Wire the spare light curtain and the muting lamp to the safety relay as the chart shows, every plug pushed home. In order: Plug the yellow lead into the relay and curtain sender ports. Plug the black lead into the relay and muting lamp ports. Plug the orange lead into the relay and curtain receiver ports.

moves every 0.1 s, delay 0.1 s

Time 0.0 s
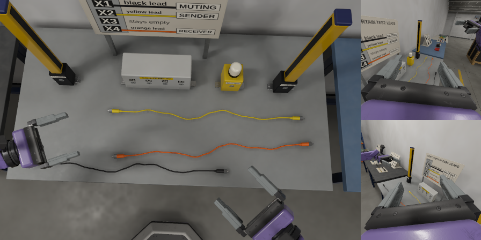C576 R531682262433507574567464565094e619725175 L433705296594507533532510406094e354723202

hold
B505500499
B518500495
B534500491
B545500489
B545500489
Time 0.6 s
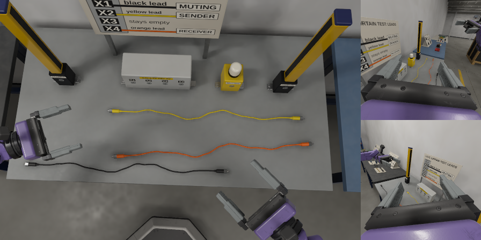C576 R533681271434507575568463563094e621725184 L437704307595507531531510405094e356723215

B536500490
B519500494
hold
hold
hold
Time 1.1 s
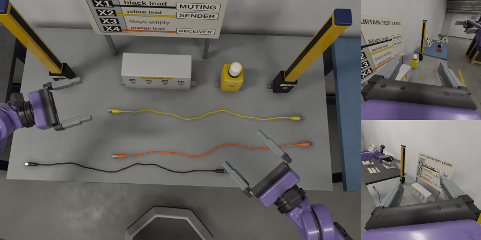C576 R536682280436507576569463562094e622725191 L440704318595507529529510405094e358723227

hold
hold
hold
hold
hold
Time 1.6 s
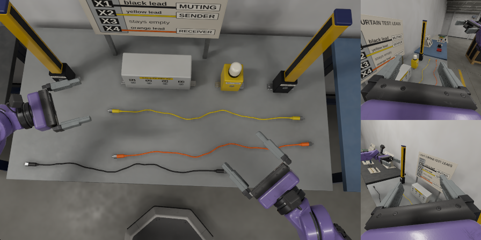C576 R536682282436507576569464562094e622725191 L440705319595507529529510405094e358723227

hold
hold
R505505505499504500484 L504511505499499500484
R509511508498508500500 L509522507499497500500
R515518512496513500500 L512531510498493499500
